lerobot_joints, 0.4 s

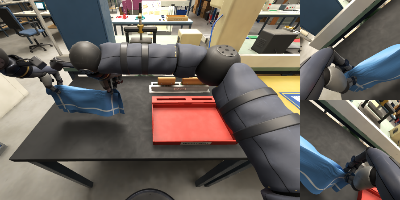R joints 104 -8 -88 83 -114 93 -89, 503 165 179, 1 0 -100, 100 -2 1, 0, tips 15 42 122, 24 54 125, 6 59 123, -10 43 56, -22 42 51. L joints 73 79 -54 112 75 -76 30, 514 390 179, 1 0 -100, -100 2 -1, 0, tips 16 -34 123, 24 -47 125, 5 -49 123, -10 -43 56, -22 -42 51. Torso joints 581. Base. Head 0 45. Camera 131 1 495, 71 0 -71, 0 -100 0
{"right_j1.pos": 103.5, "right_j2.pos": -8.0, "right_j3.pos": -87.8, "right_j4.pos": 83.1, "right_j5.pos": -114.4, "right_j6.pos": 92.9, "right_j7.pos": -89.2, "right_grip.pos": 0, "right_thumb_x.pos": 15.2, "right_thumb_y.pos": 41.8, "right_thumb_z.pos": 122.2, "right_index_x.pos": 24.0, "right_index_y.pos": 54.4, "right_index_z.pos": 125.1, "right_middle_x.pos": 5.8, "right_middle_y.pos": 59.4, "right_middle_z.pos": 123.0, "right_ring_x.pos": -10.2, "right_ring_y.pos": 42.9, "right_ring_z.pos": 56.1, "right_little_x.pos": -22.2, "right_little_y.pos": 42.1, "right_little_z.pos": 51.1, "left_j1.pos": 73.2, "left_j2.pos": 79.1, "left_j3.pos": -54.1, "left_j4.pos": 111.6, "left_j5.pos": 75.2, "left_j6.pos": -76.3, "left_j7.pos": 30.4, "left_grip.pos": 0, "left_thumb_x.pos": 15.7, "left_thumb_y.pos": -34.4, "left_thumb_z.pos": 123.3, "left_index_x.pos": 24.0, "left_index_y.pos": -47.4, "left_index_z.pos": 124.8, "left_middle_x.pos": 5.4, "left_middle_y.pos": -49.5, "left_middle_z.pos": 123.0, "left_ring_x.pos": -9.9, "left_ring_y.pos": -43.2, "left_ring_z.pos": 56.1, "left_little_x.pos": -21.7, "left_little_y.pos": -41.7, "left_little_z.pos": 50.9, "t1.pos": 581.4, "forward.pos": 0.0, "left.pos": 0.0, "turn_left.pos": 0.0, "pan.pos": 0.1, "tilt.pos": 44.9}

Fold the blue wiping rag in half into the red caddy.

{"right_j1.pos": 109.5, "right_j2.pos": 5.3, "right_j3.pos": -86.2, "right_j4.pos": 98.2, "right_j5.pos": -107.3, "right_j6.pos": 95.0, "right_j7.pos": -87.5, "right_grip.pos": 0, "right_thumb_x.pos": 16.3, "right_thumb_y.pos": 49.6, "right_thumb_z.pos": 119.2, "right_index_x.pos": 22.2, "right_index_y.pos": 47.0, "right_index_z.pos": 122.2, "right_middle_x.pos": 5.8, "right_middle_y.pos": 58.6, "right_middle_z.pos": 122.6, "right_ring_x.pos": -10.4, "right_ring_y.pos": 42.9, "right_ring_z.pos": 56.6, "right_little_x.pos": -21.9, "right_little_y.pos": 42.1, "right_little_z.pos": 51.1, "left_j1.pos": 79.9, "left_j2.pos": 70.2, "left_j3.pos": -52.0, "left_j4.pos": 119.1, "left_j5.pos": 74.0, "left_j6.pos": -90.0, "left_j7.pos": 43.1, "left_grip.pos": 0, "left_thumb_x.pos": 16.4, "left_thumb_y.pos": -44.1, "left_thumb_z.pos": 120.0, "left_index_x.pos": 21.3, "left_index_y.pos": -40.1, "left_index_z.pos": 122.2, "left_middle_x.pos": 5.8, "left_middle_y.pos": -48.0, "left_middle_z.pos": 122.1, "left_ring_x.pos": -10.1, "left_ring_y.pos": -43.1, "left_ring_z.pos": 55.8, "left_little_x.pos": -21.0, "left_little_y.pos": -40.9, "left_little_z.pos": 51.6, "t1.pos": 582.8, "forward.pos": 0.1, "left.pos": 0.0, "turn_left.pos": 0.0, "pan.pos": 0.1, "tilt.pos": 45.0}
